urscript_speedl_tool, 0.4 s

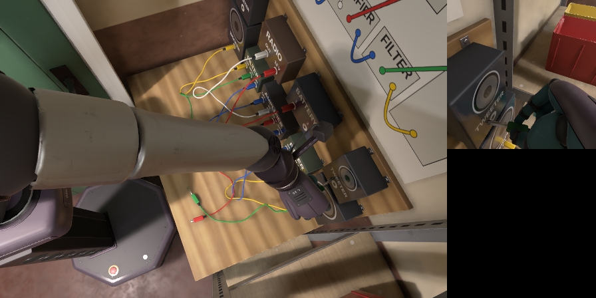R 230 606 99, 46 85 25, 47 1 -88, 0, tips 15 36 124, 16 57 126, 7 45 63, -10 43 56, -22 42 51. Base. Camera 892, 4 95 30, 100 -4 0

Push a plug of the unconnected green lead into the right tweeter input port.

speedl(in_tool([-0.038, -0.005, -0.022, 0.00, 0.00, 0.00]), a=5)
rq_move(255)
set_thumb([-0.001, -0.005, 0.003])
set_index([0.000, 0.004, 0.002])
set_middle([0.000, 0.000, 0.000])
set_ring([0.000, 0.000, 0.000])
set_little([0.000, 0.000, 0.000])
set_base([0.000, 0.000, 0.000])
